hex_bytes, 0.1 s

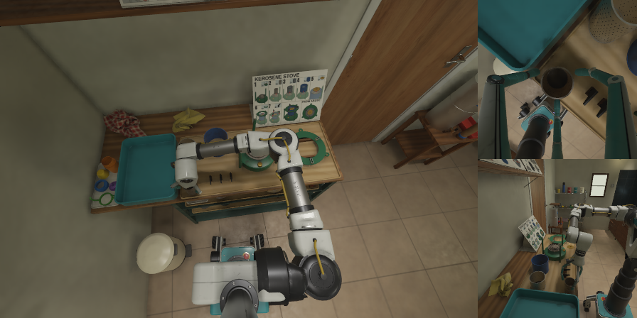R -248 960 332, -19 97 16, 93 12 36, 85, tips 0 -49 200, 42 25 199, -42 24 199. Base. Camera 1044, 0 90 44, 100 0 0

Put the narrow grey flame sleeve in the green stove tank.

7FD7FF8068008008009A58008597F378D7C27ED8737C57ED800800800
